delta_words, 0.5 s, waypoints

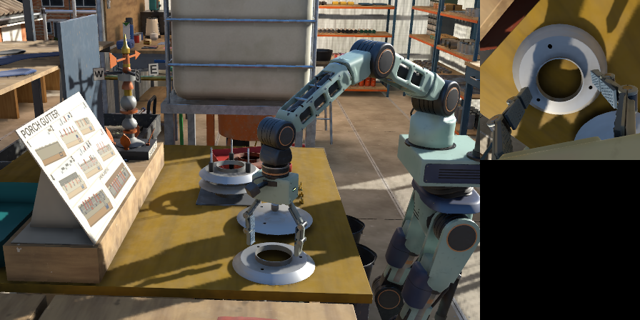R 87 616 1222, 1 100 0, -89 1 46, 112. Base. Camera 1548, 0 31 95, 100 -1 0

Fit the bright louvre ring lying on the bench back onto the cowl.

R down 16 close 3
